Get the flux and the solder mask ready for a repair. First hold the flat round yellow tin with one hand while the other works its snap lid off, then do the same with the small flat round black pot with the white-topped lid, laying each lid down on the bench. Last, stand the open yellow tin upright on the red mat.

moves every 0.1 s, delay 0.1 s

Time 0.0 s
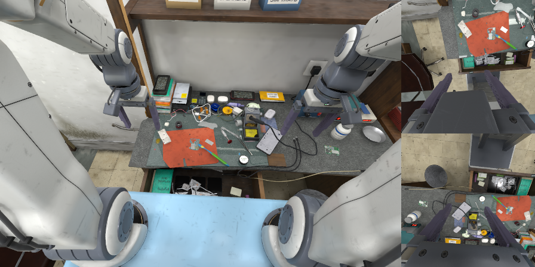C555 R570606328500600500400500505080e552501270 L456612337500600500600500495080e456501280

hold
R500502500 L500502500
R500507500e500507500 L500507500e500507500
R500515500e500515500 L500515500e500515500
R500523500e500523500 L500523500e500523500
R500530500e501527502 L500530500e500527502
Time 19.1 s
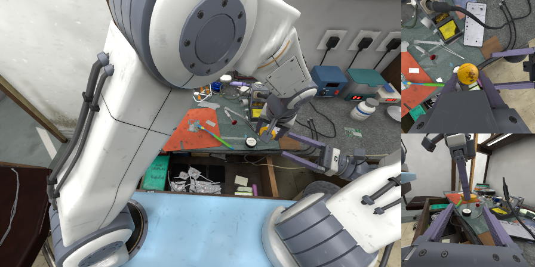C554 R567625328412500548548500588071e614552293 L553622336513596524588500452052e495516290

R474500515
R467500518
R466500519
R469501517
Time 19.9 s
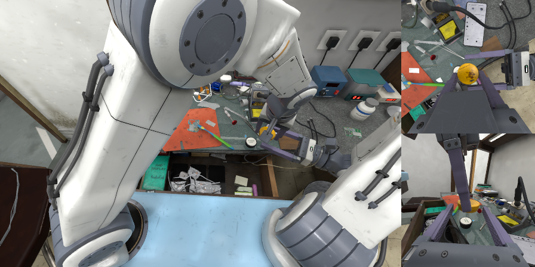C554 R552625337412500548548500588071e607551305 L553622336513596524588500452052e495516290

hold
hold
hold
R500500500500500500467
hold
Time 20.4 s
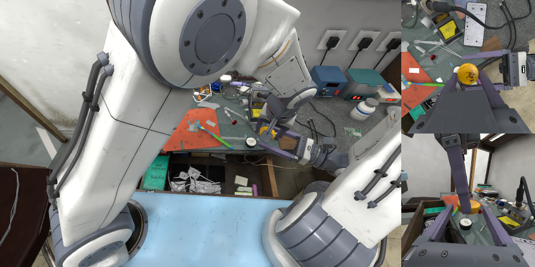C554 R551625338412500548548500588071e606552306 L553622336513596524588500452052e495516290

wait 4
L500499499
L500497499
L500495499
R500500500 L500492500
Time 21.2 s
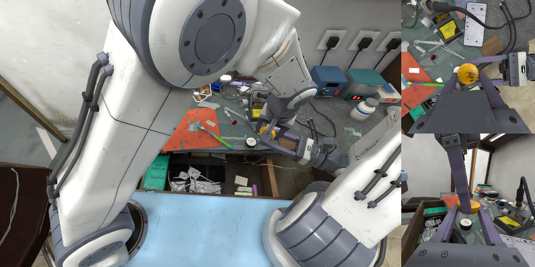C554 R551625338412500548548500588046e606552306 L553622336513596524588500452052e495516290

L500488500
L500486500
L500486500
L500488500
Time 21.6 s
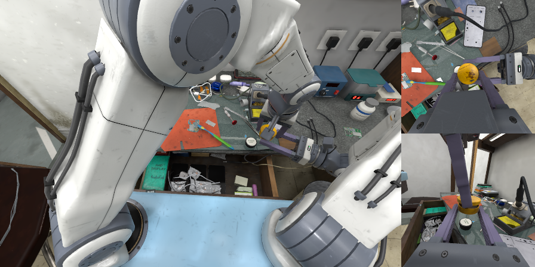C554 R551625338412500548548500588046e606552306 L553619336513596524588500452052e494515289

hold
L500496500
hold
hold
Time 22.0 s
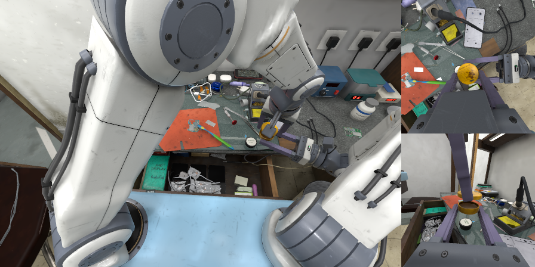C554 R551625338412500548548500588046e606552306 L553616336513596524588500452052e493514289

hold
L496500509
L492500520501499500500
L485501537500497500500
L480502550500497500500
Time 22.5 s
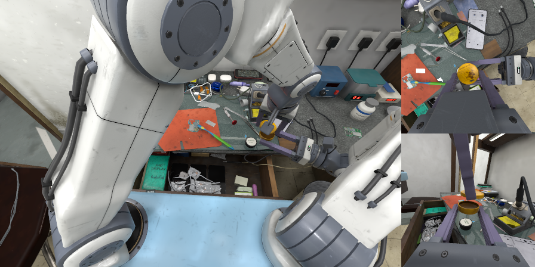C554 R551625338412500548548500588046e606552306 L552616339513596524588500452052e492515290

L476503560500496500500
L474503565501496500500
L475503566501496500500
L476503567501496500500
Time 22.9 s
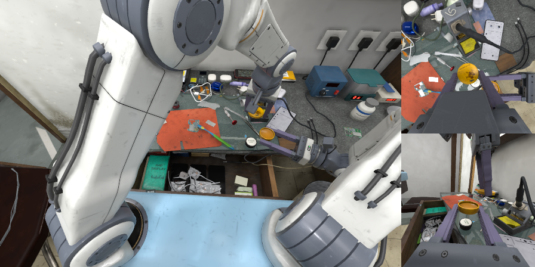C554 R551625338412500548548500588046e606552306 L545617357512596524590500456052e491517298

L478504567
L480504568
L482505569500498500500
L484506569
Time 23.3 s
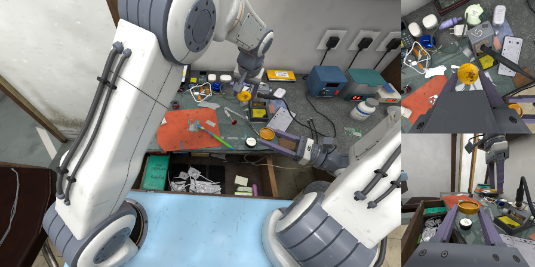C554 R551625338412500548548500588046e606552306 L539618378511596525591500458052e490524309

L487508569
L489510567
L492518561
L494526552
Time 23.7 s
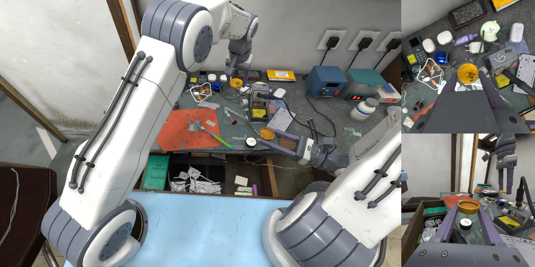C554 R551625338412500548548500588046e606551306 L535621399511596524591500460052e491537322

L497536538
L499542526
L501544516
L502542510
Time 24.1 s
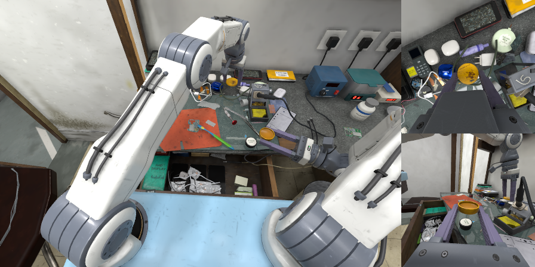C554 R551625338412500548548500588046e606551306 L534632411511596524591500459052e492554332

L502535506
L502527504
L501519502
L500512501
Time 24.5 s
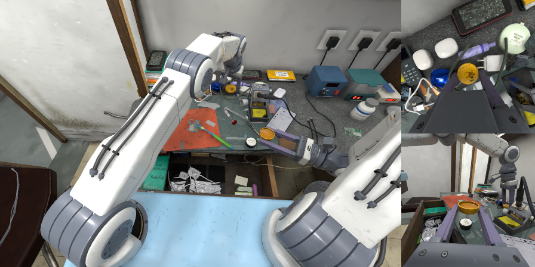C554 R551625338412500548548500588046e606551306 L535643413511596525591500459052e493563335

L500507500
L500503500500500500510
L500501500500500500506
hold
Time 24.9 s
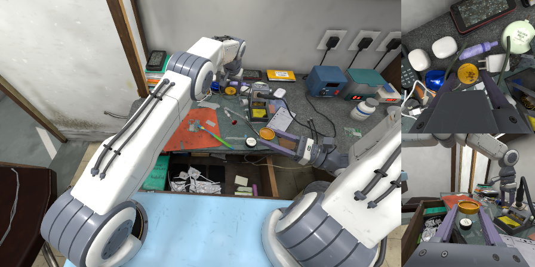C554 R551625338412500548548500588046e606552306 L535645413511596525591500459062e493565335

hold
hold
hold
L500496499
L499491498500500500495
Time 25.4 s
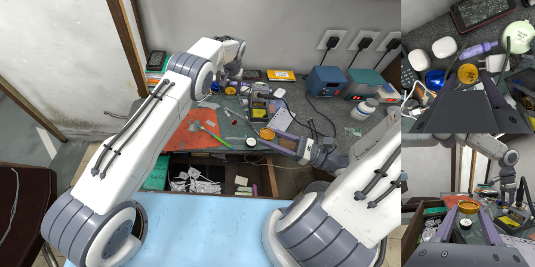C554 R551625338412500548548500588046e606552306 L535645413511596525591500459058e493565335

L498481497
L495473494500499500485
L485473487498495501500
L475477480496491501483
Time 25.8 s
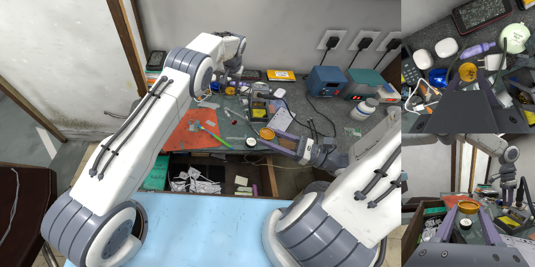C554 R551625338412500548548500588046e606552306 L534641413511596525591500460038e492561335

L465488474494487502500
L460497470493486502493
L462509472493487502500
L469516477494490502500
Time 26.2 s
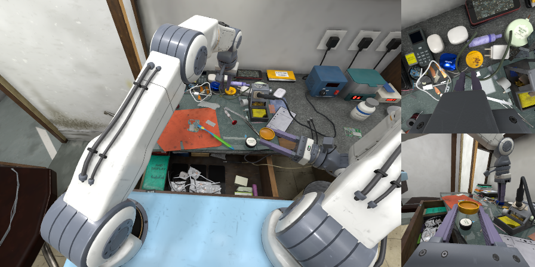C554 R551625338412500548548500588046e606552306 L525635406507597522595500470014e489548331

L480521485496493501500
L489521492
L495517496
L498513499
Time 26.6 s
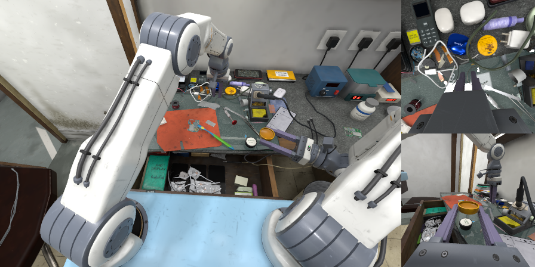C554 R551625338412500548548500588046e606552306 L517641400504598517598500479014e486545331

hold
hold
hold
L500500500500500500486
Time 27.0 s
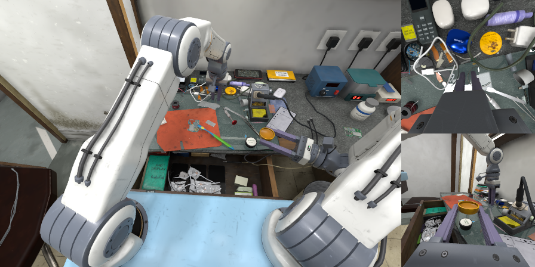C554 R551625338412500548548500588046e606552306 L517644400504598517598500480014e486546331

hold
hold
hold
hold
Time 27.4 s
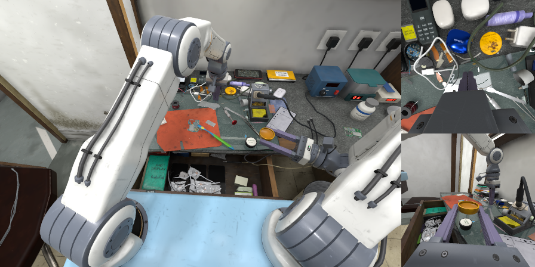C554 R553625340412500548548500588046e608551309 L518643402504598517598500481000e488545333

hold
L500497500
L501492501
L506482504
L512475508
L521475514
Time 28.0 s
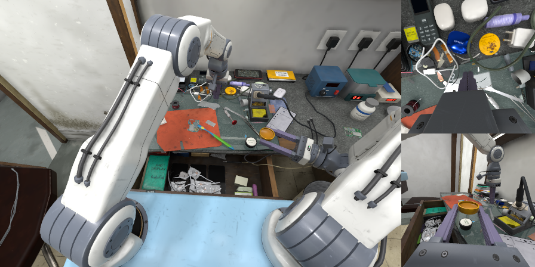C554 R551625338412500548548500588046e606552306 L517641401504598517598500480000e486545331

L528481519
L529490520
L526495518
L518499512
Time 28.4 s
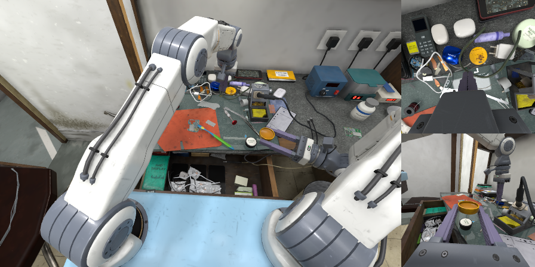C554 R551625338412500548548500588046e606551306 L525635406504599517598500480000e489551332

hold
hold
hold
hold
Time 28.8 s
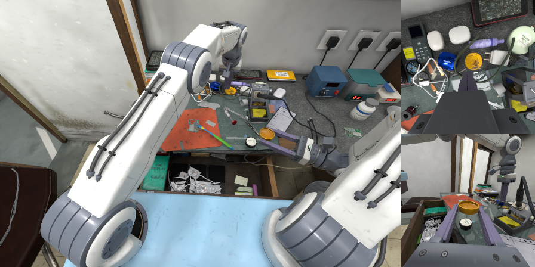C554 R551625338412500548548500588046e606552306 L529635408504599517598500480000e492559334

hold
L503502503500499502500
L505505506501498503500
L508510509501497504500
L507510508501496504500e512569508
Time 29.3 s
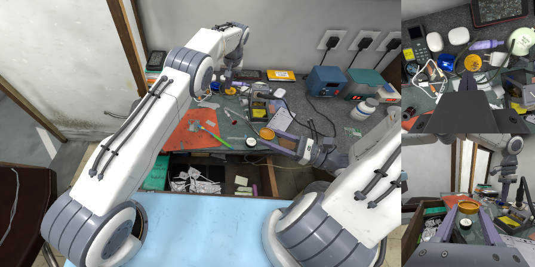C554 R551625338412500548548500588046e606552306 L530636409502599517598502481000e493562335

Re500500499 L504508504e508569505
Le506549504
hold
hold
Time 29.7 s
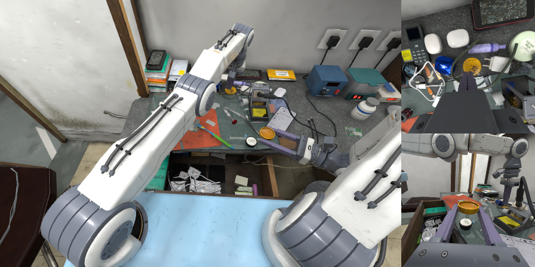C554 R551624338412500548548500588046e606551306 L531638411498598518599505484000e495580336

hold
hold
hold
Re500500500 L500501501500500500512e500483499
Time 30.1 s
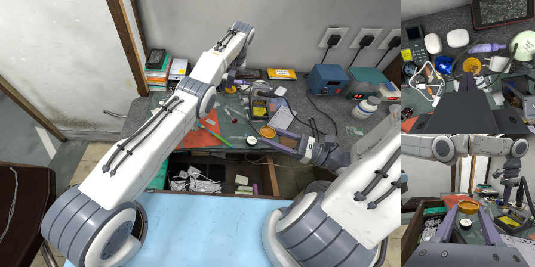C554 R551623338412500548548500588046e605549305 L531636411498598518599505484000e496582336

L502503503502500499500e499465499
L503505503503499497500
L503508503504499496500
L503511503504499495500
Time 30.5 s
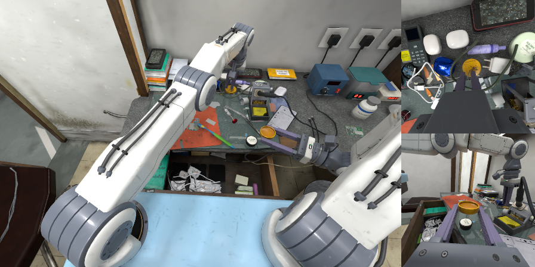C554 R551623338412500548548500588046e605549306 L532637411500598519599504484013e495574336

L502511502
L502509502
L501505501501500499500
hold
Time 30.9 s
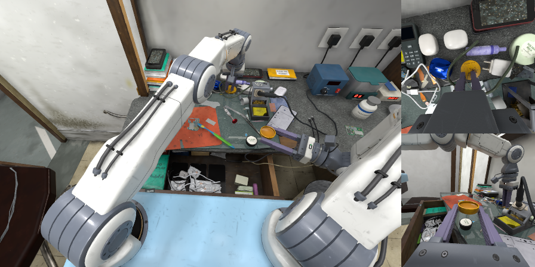C554 R551623338412500548548500588046e605549306 L533641412503597522599500485013e494567335

L500501500
hold
hold
hold
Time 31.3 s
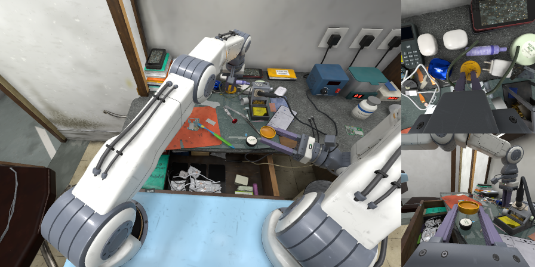C554 R551623338412500548548500588046e605549305 L533641412503597523599500485013e494567335

L500495500
L500490499500500500516
L498479497
L495471494500500500522
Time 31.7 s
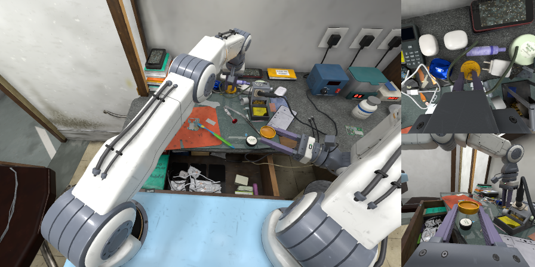C554 R551623338412500548548500588046e605549306 L533639412503597523599500485028e494566335

L494469493
L494471492
L495481494
L497489496
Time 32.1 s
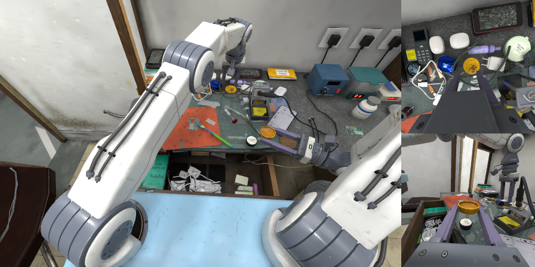C554 R551623338412500548548500588046e605549306 L531630410503597523599500485041e493558333

hold
hold
hold
L500499500
hold
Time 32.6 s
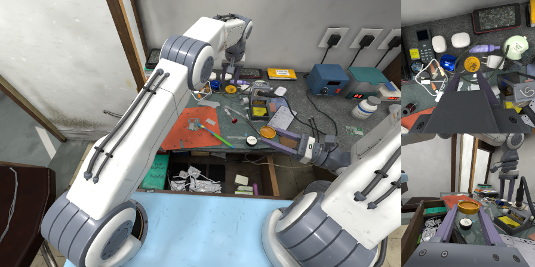C554 R551623338412500548548500588046e605549305 L531629409503597523599500485041e492555332

hold
L498491494
L496481487500501500500
L496469472500504500500
L499464459498508501500
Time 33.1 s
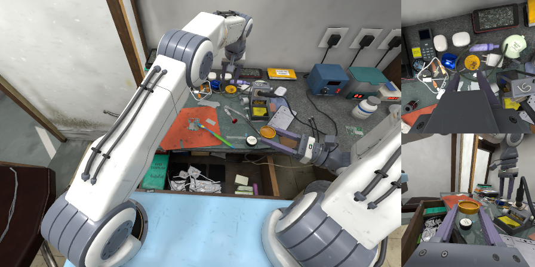C554 R551623338412500548548500588046e605549305 L530625407503597523599500485041e492552331

L505467446497513501500
L512474437495517502500
L517483432494519502500
L522489429493519502506
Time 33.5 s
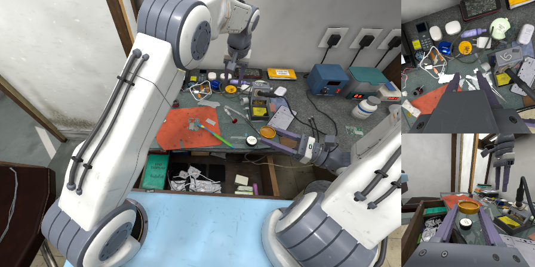C554 R551623338412500548548500588046e605549306 L532616391505598519596501471041e490535321

L524493429493516503500
L526496429492513503506
L528498430493509503500
L530499431493506503507
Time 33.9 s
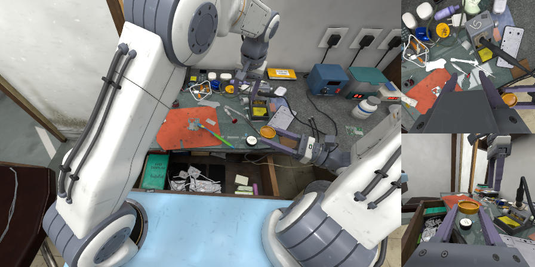C554 R551623338412500548548500588046e605549306 L539613369505599512589501455053e491525310

L531500432493503503500
L531502433493502503504
L528506440493501503500
L524511448494500503500
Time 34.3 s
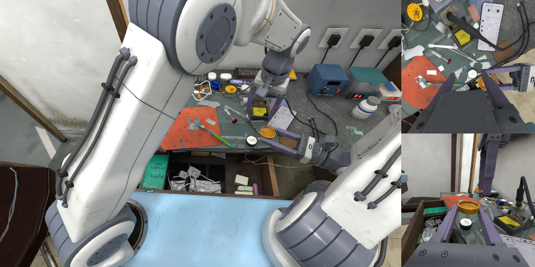C554 R551623338412500548548500588046e605549306 L548614348502600505587500452064e495522302

L517517465
L510521479
L504520491
L501516496
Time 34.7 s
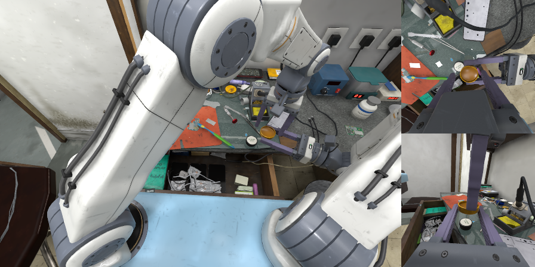C554 R551623338412500548548500588046e605549306 L554619337500600501588501452064e499523298

L500510499
hold
L500502500
hold
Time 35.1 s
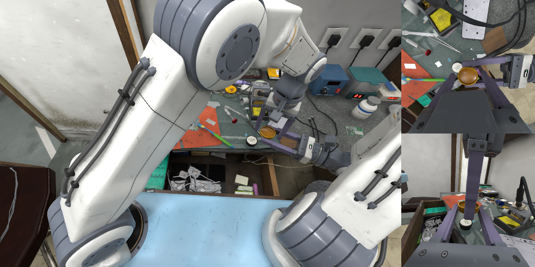C554 R551623338412500548548500588046e605549306 L554622336500600500588500452064e501524298

L500500500500500500475
hold
hold
hold
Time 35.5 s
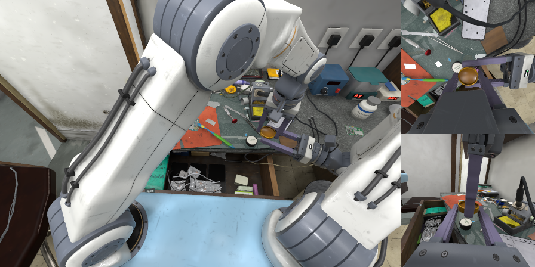C554 R551623338412500548548500588046e605549305 L554622336500600500588500452047e501524299

hold
hold
R500500500500500500515
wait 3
R504500498
R512500493
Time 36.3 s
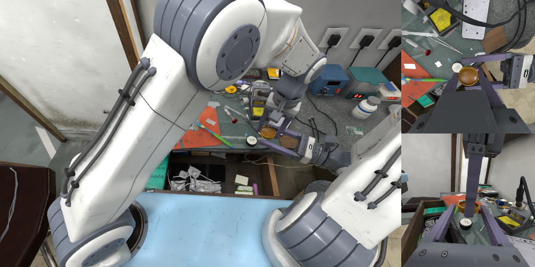C554 R551623338412500548548500588061e605549305 L554622336500600500588500452047e501524298

R526500486 L501501500500499500500
R540499479 L502503501500497500500
R551499473 L506507503500493500500
R557500469 L511513506500486500500
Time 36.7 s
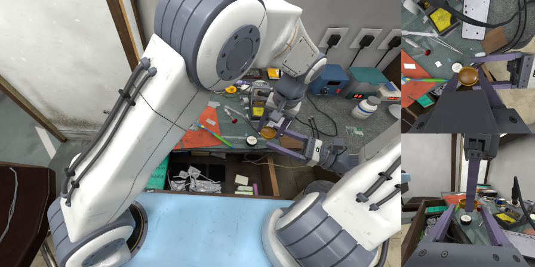C554 R557623334412500548548500588061e609549301 L554622336500600500588500452047e501525299

R554500470 L515519509500481500500
R545501475 L518523510500477500500
R531500482 L519527510500477500500
R518500490 L518531510500478500500
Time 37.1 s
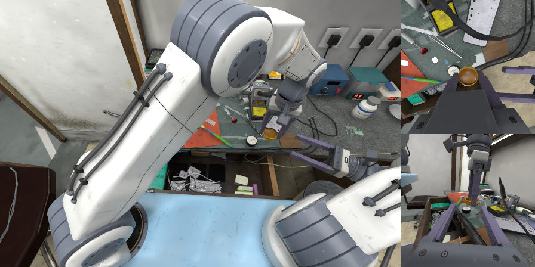C554 R574623325413500548548500587061e616551288 L558627339499600500595501468047e505530301

L515532508500483499500
L511531506
L506526503500495499500
L503519502
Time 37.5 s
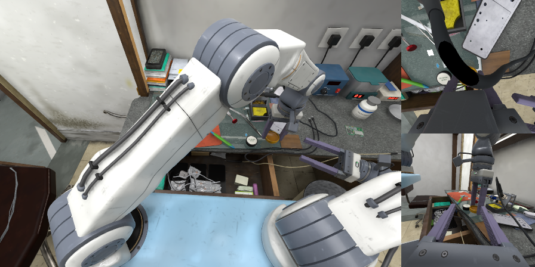C554 R578623323412500548548500588061e617551285 L563637341500600500599500488047e510538305

L501511501
hold
L500502500500500500510
hold
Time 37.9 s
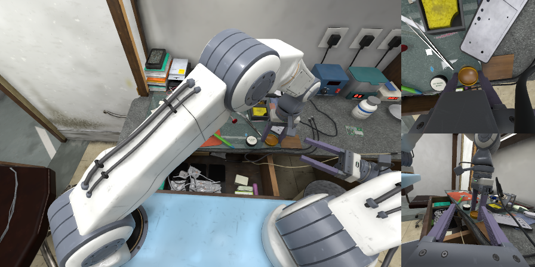C554 R579623323412500548548500588061e617551286 L564642342500600500599500489047e512541306

hold
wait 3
L500493500
L500486500
L496473500500503500500
